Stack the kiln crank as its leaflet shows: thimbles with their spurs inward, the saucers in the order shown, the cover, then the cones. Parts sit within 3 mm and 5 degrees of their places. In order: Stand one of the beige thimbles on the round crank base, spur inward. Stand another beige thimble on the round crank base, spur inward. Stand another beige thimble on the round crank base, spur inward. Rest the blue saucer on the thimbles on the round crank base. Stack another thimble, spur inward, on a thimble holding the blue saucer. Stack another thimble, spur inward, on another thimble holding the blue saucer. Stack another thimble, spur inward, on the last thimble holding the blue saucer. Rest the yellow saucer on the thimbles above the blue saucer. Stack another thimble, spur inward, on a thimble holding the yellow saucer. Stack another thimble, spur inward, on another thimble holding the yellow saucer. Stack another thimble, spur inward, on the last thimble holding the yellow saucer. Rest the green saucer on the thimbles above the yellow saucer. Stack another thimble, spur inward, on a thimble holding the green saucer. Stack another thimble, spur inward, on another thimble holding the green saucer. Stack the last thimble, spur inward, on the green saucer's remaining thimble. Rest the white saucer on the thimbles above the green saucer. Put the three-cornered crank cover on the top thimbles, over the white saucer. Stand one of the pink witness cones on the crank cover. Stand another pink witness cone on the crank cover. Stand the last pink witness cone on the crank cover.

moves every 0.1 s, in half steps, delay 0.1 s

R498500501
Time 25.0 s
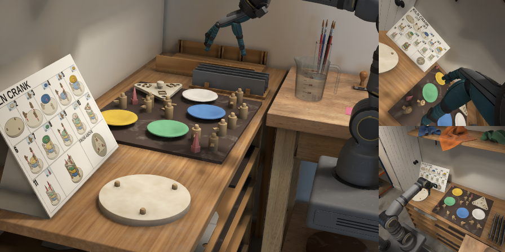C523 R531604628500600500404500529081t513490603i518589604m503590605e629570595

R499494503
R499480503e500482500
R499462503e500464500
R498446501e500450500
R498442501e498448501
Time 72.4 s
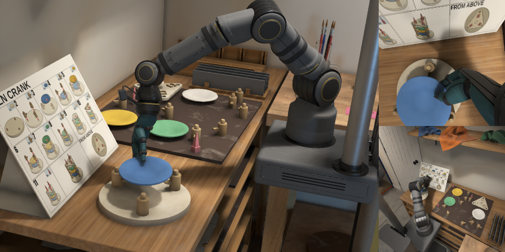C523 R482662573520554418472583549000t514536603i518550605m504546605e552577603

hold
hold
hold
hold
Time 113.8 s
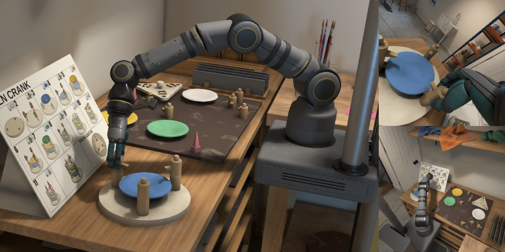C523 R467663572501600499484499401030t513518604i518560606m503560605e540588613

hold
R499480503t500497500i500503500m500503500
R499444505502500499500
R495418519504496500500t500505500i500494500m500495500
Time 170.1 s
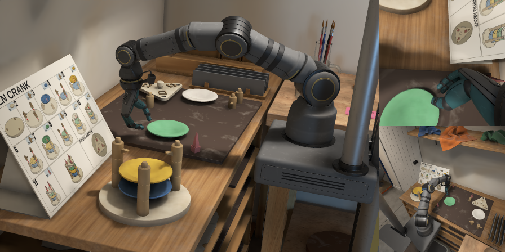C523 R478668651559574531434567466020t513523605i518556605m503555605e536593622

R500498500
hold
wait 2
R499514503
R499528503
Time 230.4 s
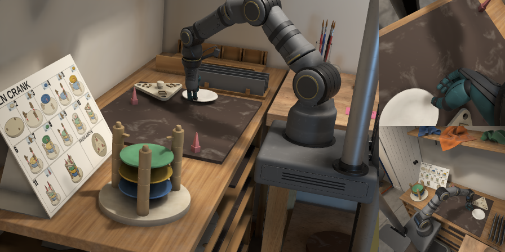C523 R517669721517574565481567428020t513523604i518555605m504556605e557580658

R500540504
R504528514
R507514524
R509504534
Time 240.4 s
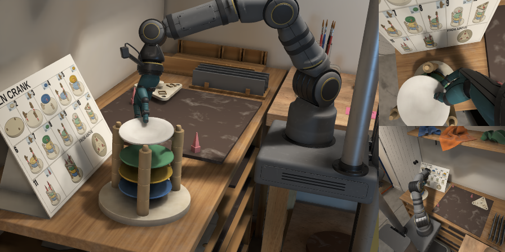C523 R483636574519553417471584547000t513534604i518548605m502544605e560569608

R503526505i499495498m502491495
R502524503
R501518502
R501514502
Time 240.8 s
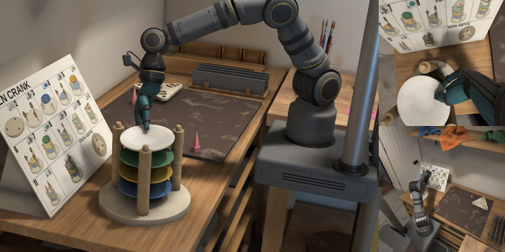C523 R483641574518551416470584545000t512534604i517548604m501543605e559569609

R499508503
hold
hold
hold
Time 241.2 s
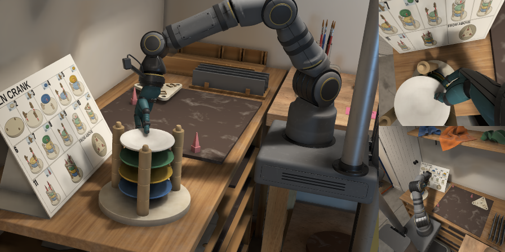C523 R483642574518551416470584545000t512534604i517548604m501543605e559569609

Rm503490495
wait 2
Rt498508497i500497499m502495497
Rt500501500i500499500m500500499
Rt500499500i500501500m500501500
Rt500499500i500502500m499501500
Rt500498500i500503500m500502500
Rt500497500i500503500m500503500
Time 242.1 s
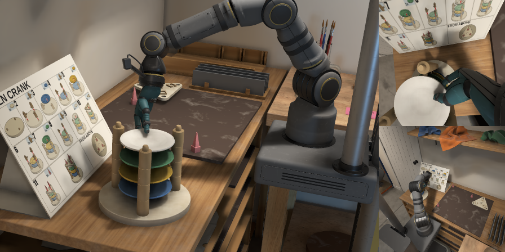C523 R483642574518551416470584545003t512532605i517550604m500546605e559569609

Rt500491500i500509501m500511500
Rm501510500
Ri500505501
Ri501500500m502503500
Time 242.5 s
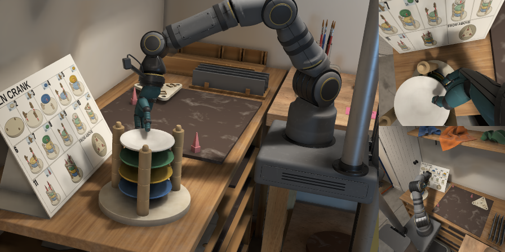C523 R483642574518551416470584545019t512524605i517558605m501555605e559569609

Ri500498500
Rm502500500
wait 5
R501498502
hold
hold
R497498511
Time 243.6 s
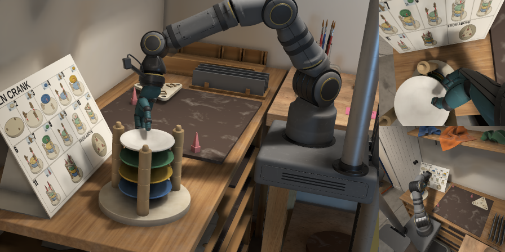C523 R483642574518551416470584545021t512523605i517556605m504557605e559569609

R495498519
R495498531
R495498534
R496498533
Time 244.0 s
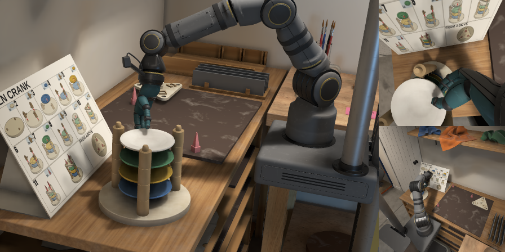C523 R483642578518551416470584545021t512523605i517556605m504557605e558569609

R496494528
R498474520
R498452515
R499438529504498502500
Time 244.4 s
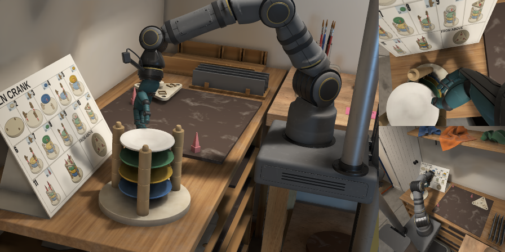C523 R482640582518551416470584545021t512523605i517556605m504557605e558569611

R502442550509496504500t500497500i500503500m500502500
R503466582515494505500t500491500i500508500m500508500
R502492608520494506500i500508500m500508500
R504510626523492507500i500506500
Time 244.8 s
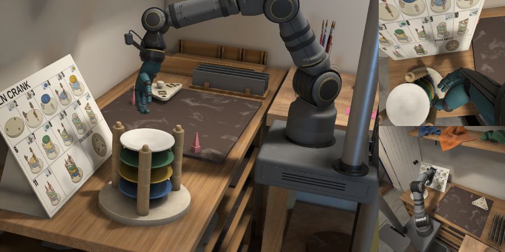C523 R482632592518557420467581549030t512518605i517561605m504561605e561567614

R504516633524490509500e500496516
R505518635525490511500
R504520633525490511500
R504520633525492511500
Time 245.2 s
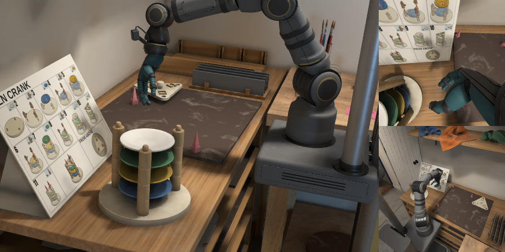C523 R483635618519570431459569559038t512514605i517565605m504565605e561566618

R504520633525492511500
R504520633525492511500
R504520633525490511500
R505520635528490511500
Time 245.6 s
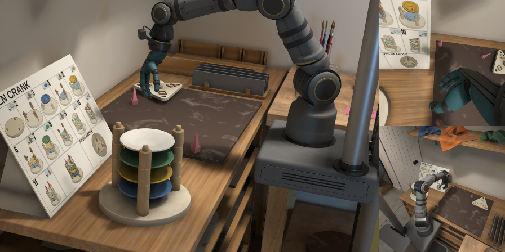C523 R483639640517580442452558566038t512514605i517565605m504565605e560566621

R505520635526492512500
R505520632526492512500
R505520632525492511500
R505522632525492511500
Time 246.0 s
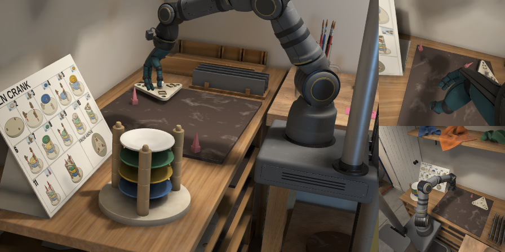C523 R484643664514589456445544571038t512514605i517565605m504565605e558568626

R504520633526492512500e479520534
R505522632526490512500e479522538
R505520632524490513500e480524545
R506520634524492513500
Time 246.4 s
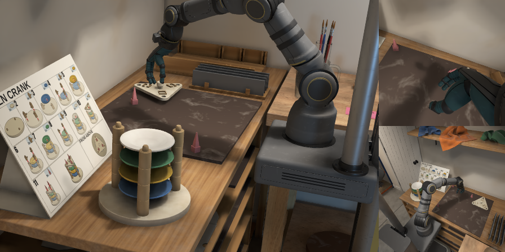C523 R485647688510595471438529573038t512514605i517565605m504565605e554571633

R504520633524492513500
R505522632524492513500
R505522632524492513500
R505522632525492515500
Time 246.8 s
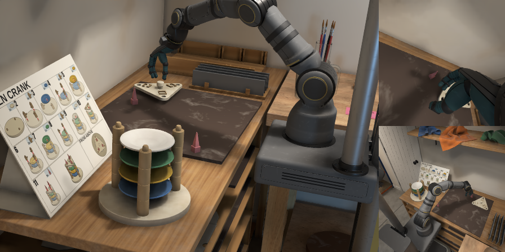C523 R486651715504599487432512572038t512514605i517565605m504565605e551578646

R504522631525492515500
R504522626524492513500
R504520619522492513500
R502516592516494511500
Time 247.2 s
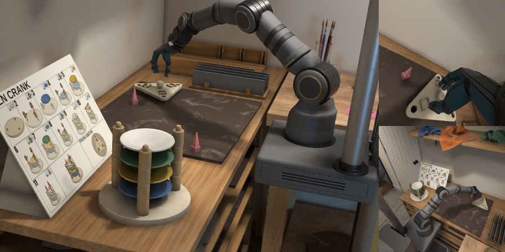C523 R486655736497600500428498570038t512514605i517565605m504565605e551584656

R501510563512496509500
R500504531
hold
hold
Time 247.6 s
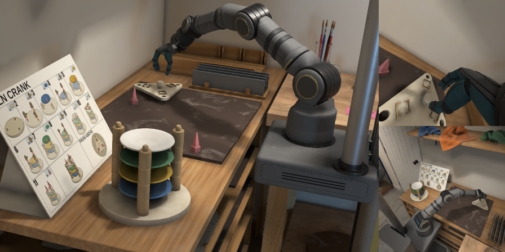C523 R486657747493600507427490568038t512514605i517565605m504565605e553591665

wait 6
R499500498
hold
hold
hold
R498520501
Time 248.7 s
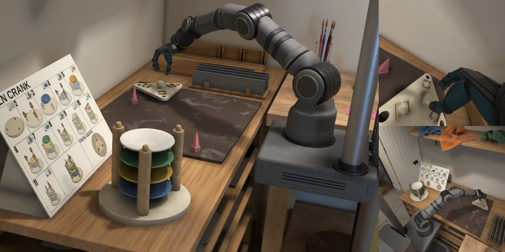C523 R486657746493599507427490568038t512514605i517565605m504565605e553591665

R498540504501498502500
R496556505
R496558505
R495546503500500500500
